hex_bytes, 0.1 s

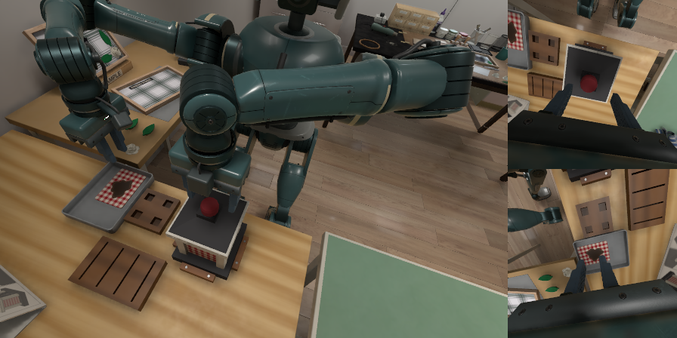R -266 412 353, 0 100 0, -32 0 -95, 26. L -34 367 221, -1 100 0, 95 1 -32, 70. Base. Camera 610, 9 78 62, 99 -11 0

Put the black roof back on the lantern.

800800800800800800C3C8058A87928008008005CD800800800
